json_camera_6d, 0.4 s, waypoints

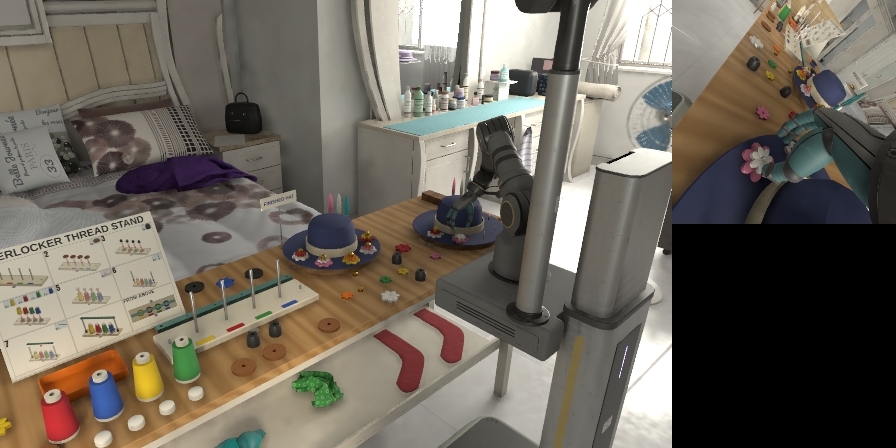R 417 4 1701, 2 92 40, -97 12 -22, 41, tips 13 12 105, 20 66 105, 6 66 105. Base. Camera 784, -2 -91 -40
{"arm": {"position": [0.417, 0.004, 1.701], "rotation": [0.252, 0.382, -0.889, -0.967, 0.119, -0.223], "gripper": 0.041, "thumb": [0.013, 0.012, 0.105], "index": [0.020, 0.066, 0.105], "middle": [0.006, 0.066, 0.105]}, "base": [0.000, 0.000, 0.000]}

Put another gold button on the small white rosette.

{"arm": {"position": [0.347, 0.018, 1.650], "rotation": [0.134, 0.395, -0.909, -0.991, 0.072, -0.115], "gripper": 0.030, "thumb": [0.013, 0.020, 0.104], "index": [0.019, 0.059, 0.105], "middle": [0.006, 0.061, 0.105]}, "base": [0.000, 0.000, 0.000]}
